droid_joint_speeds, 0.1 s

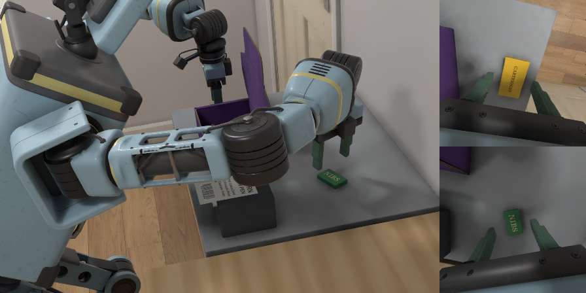R joints 137 40 -100 84 -73 86 -63, 590 -225 61, -4 14 -99, 96 27 -1, 65. L joints 134 46 -97 115 -85 87 -124, 477 199 25, -1 0 -100, 20 98 0, 70. Torso joints 278. Base. Camera 50 -1361 854, 22 83 -51, 94 -32 -11

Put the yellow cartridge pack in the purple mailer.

[0.00, 0.00, 0.00, 0.00, 0.00, 0.00, 0.00, 0.41, -0.06, 0.00, -0.03, 0.01, -0.08, -0.05, 0.01, 0.65, 0.000, 0.000, 0.000, 0.00]
